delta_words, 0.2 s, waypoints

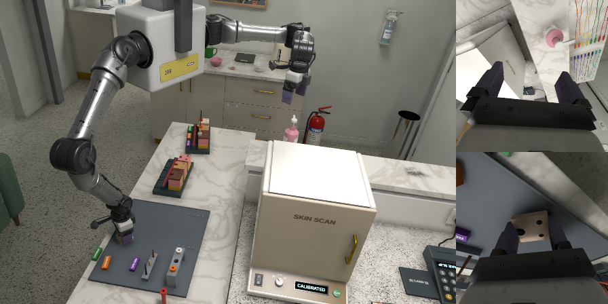R -340 1109 1008, 1 100 0, -57 1 82, 54. L 291 575 1260, 0 100 0, 62 0 79, 94. Base. Camera 1134, 4 56 83, 100 -7 0

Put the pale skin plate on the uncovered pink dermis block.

R right 2 up 17 away 5 cw 2 close 9 L right 0 B500500500
